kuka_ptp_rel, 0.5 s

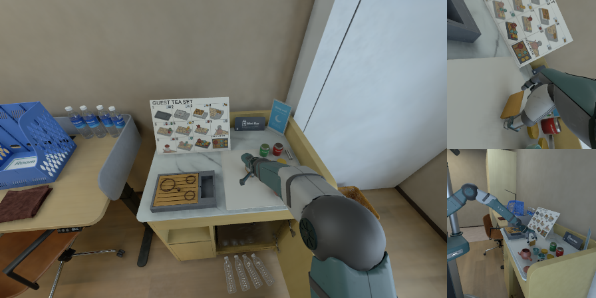R joints -65 44 89 -1 -20, 349 635 47, 28 12 -95, 14 98 16, 53, tips 15 1 124, 15 93 126, 7 44 72. Torso joints 630. Base. Head 60 45. Camera -19 244 695, 35 62 -70, 87 -50 0

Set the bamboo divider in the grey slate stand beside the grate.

PTP_REL {A1 0.25, A2 -0.01, A3 -0.37, A4 0.96, A5 4.62}
GRIP(53.0)
